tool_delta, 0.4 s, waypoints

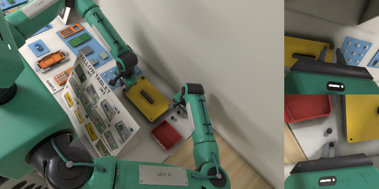R 296 925 426, 0 100 -1, -66 1 75, 16. L 13 889 534, 0 100 -1, -66 1 75, 32. Base. Camera 948, 10 87 49, 99 -11 0

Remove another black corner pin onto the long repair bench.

R500500500499499500484 L499500500499499500500 B500500500
